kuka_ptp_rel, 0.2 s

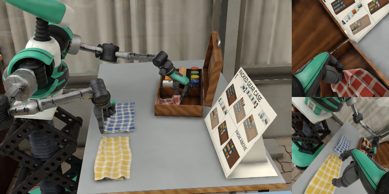R joints 99 105 -86 123 128 -83 -74, 312 -333 984, 1 0 -100, -1 100 0, 69, tips 15 5 125, 24 89 125, 6 89 125, -10 40 66, -21 39 59. L joints 71 21 -61 72 39 -68 36, 666 63 878, 1 0 -100, -99 17 -1, 0, tips 14 -33 125, 24 -46 124, 7 -48 126, -10 -43 56, -22 -42 51. Torso joints 234. Base. Camera 458 -1510 1702, 2 89 -46, 100 -4 -3

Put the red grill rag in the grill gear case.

R: GRIP(69.8)
L: PTP_REL {A1 0.24, A2 -1.78, A3 0.12, A4 -4.20, A5 0.62, A6 1.83, A7 -1.71}
